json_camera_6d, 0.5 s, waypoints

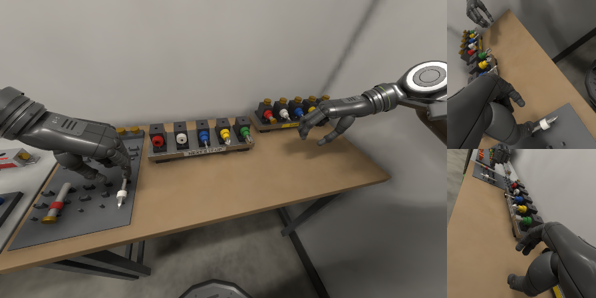R 254 -32 424, -33 70 63, -92 -37 -7, 40, tips 15 19 125, 23 74 125, 6 75 125, -10 40 66, -21 39 60. L -225 54 304, -7 69 72, -97 14 -22, 16, tips 15 -25 124, 15 -68 125, 6 -44 74, -10 -40 66, -21 -39 60. Base. Head -15 31. Camera 362, 7 -69 -72
{"right": {"position": [0.254, -0.032, 0.424], "rotation": [-0.185, 0.610, -0.771, -0.925, -0.373, -0.073], "gripper": 0.040, "thumb": [0.015, 0.019, 0.125], "index": [0.023, 0.074, 0.125], "middle": [0.006, 0.075, 0.125], "ring": [-0.010, 0.040, 0.066], "little": [-0.021, 0.039, 0.060]}, "left": {"position": [-0.225, 0.054, 0.304], "rotation": [0.251, 0.713, -0.655, -0.966, 0.138, -0.220], "gripper": 0.016, "thumb": [0.015, -0.025, 0.124], "index": [0.015, -0.068, 0.125], "middle": [0.006, -0.044, 0.074], "ring": [-0.010, -0.040, 0.066], "little": [-0.021, -0.039, 0.060]}, "base": [0.000, 0.000, 0.000], "head": [-0.256, 0.539]}

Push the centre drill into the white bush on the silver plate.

{"right": {"position": [0.254, -0.032, 0.424], "rotation": [-0.185, 0.610, -0.771, -0.925, -0.373, -0.073], "gripper": 0.040, "thumb": [0.015, 0.019, 0.125], "index": [0.024, 0.074, 0.125], "middle": [0.006, 0.075, 0.125], "ring": [-0.009, 0.040, 0.066], "little": [-0.021, 0.039, 0.059]}, "left": {"position": [-0.240, 0.105, 0.348], "rotation": [0.235, 0.710, -0.664, -0.969, 0.117, -0.217], "gripper": 0.016, "thumb": [0.015, -0.025, 0.124], "index": [0.015, -0.069, 0.125], "middle": [0.006, -0.044, 0.074], "ring": [-0.010, -0.040, 0.066], "little": [-0.021, -0.039, 0.060]}, "base": [0.000, 0.000, 0.000], "head": [-0.256, 0.539]}
